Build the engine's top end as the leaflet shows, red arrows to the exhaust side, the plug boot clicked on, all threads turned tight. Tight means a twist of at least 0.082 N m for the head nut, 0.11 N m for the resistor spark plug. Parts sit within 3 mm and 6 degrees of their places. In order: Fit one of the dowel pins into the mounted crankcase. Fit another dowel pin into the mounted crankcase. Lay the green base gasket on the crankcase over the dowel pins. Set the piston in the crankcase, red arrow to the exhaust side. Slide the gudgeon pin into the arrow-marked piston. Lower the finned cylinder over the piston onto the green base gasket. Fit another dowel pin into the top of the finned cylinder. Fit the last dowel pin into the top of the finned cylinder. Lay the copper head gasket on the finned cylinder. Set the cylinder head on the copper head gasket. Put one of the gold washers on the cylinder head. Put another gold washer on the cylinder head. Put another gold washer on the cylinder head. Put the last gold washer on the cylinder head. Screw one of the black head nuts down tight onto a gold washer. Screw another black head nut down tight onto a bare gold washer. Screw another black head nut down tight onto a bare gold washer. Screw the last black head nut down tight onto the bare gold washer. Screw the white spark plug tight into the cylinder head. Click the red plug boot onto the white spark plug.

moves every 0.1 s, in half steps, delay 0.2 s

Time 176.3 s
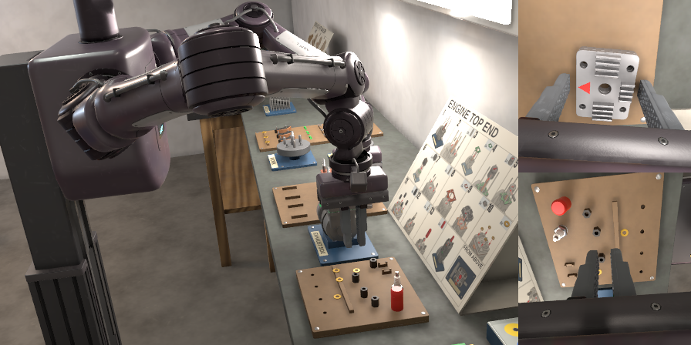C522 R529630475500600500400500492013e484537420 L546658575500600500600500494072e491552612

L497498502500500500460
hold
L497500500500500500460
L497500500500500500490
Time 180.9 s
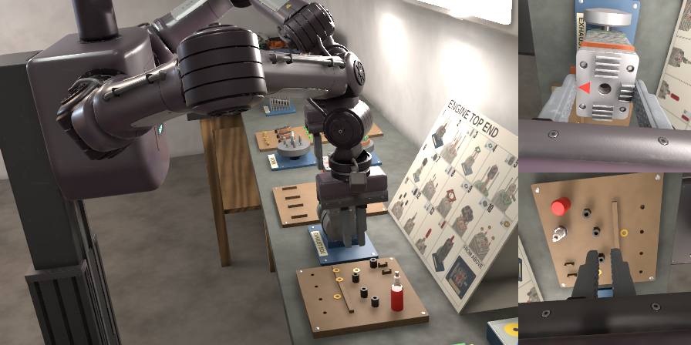C522 R529630475500600500400500492013e485537420 L529617532500600500600500508057e489525592

L498512501
L498508501
hold
hold
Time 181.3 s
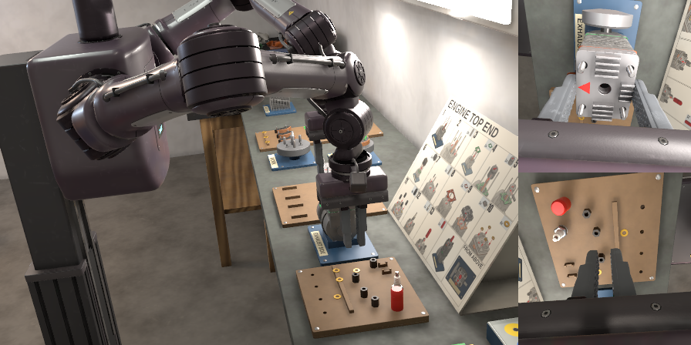C522 R529630475500600500400500492013e485537420 L529620532500600500600500508057e490527592

L498502501500500500512
hold
hold
hold
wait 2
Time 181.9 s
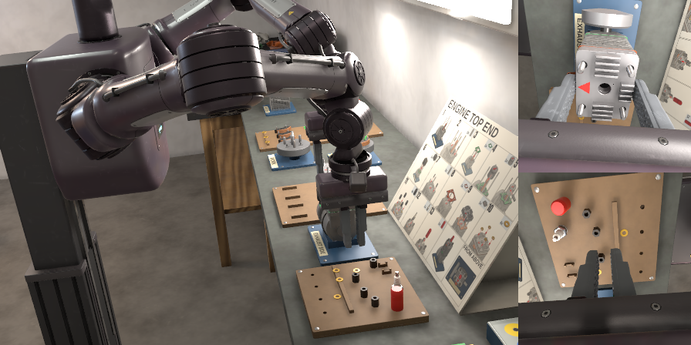C522 R529630475500600500400500492013e485537420 L529621532500600500600500508067e490527592

hold
hold
hold
hold
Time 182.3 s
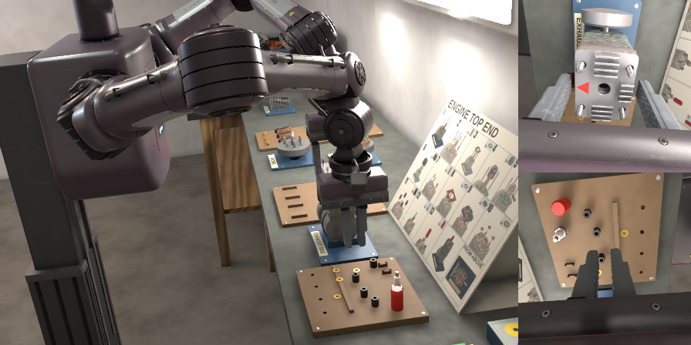C522 R529630475500600500400500492013e485537420 L529621532500600500600500508069e490527592

hold
hold
L495500504
hold
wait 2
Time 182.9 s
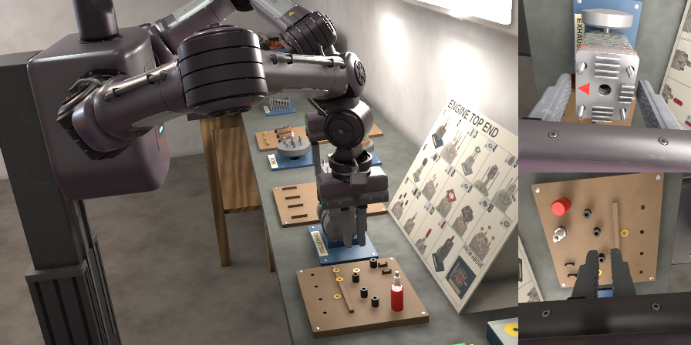C522 R529630475500600500400500492013e485537420 L529621532500600500600500508069e490527592

R500508513500476500509 L498474501
R501518527500450500500 L496450505e485472497
R502526539499430498500 L494446525
R504530548499416498500 L488458550
R506532551500410500500e533498550 L485482577
